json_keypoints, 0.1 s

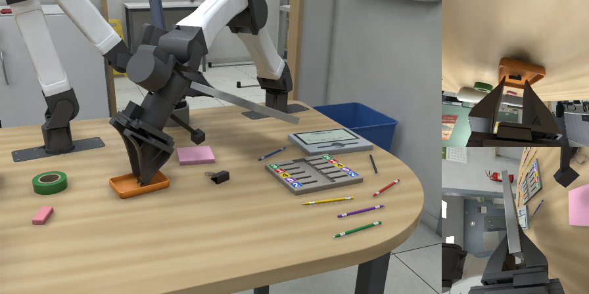R 222 8 136, 70 65 -28, 3 -42 -91, 13. L 324 -189 24, 6 -59 -81, 99 11 0, 38. Camera 1079 -422 401, -82 43 -38, 47 88 0
{"right": {"points": [137.5, -70.7, 169.5, 221.6, 14.6, 151.0, 222.4, 0.7, 120.7]}, "left": {"points": [316.6, -118.5, 120.7, 353.0, -185.4, 23.5, 295.5, -192.1, 23.8]}}

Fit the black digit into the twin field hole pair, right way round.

{"right": {"points": [137.6, -70.9, 169.3, 221.7, 12.4, 146.4, 222.3, 2.7, 125.1]}, "left": {"points": [316.7, -119.3, 116.4, 353.1, -186.3, 19.3, 295.8, -192.9, 19.5]}}
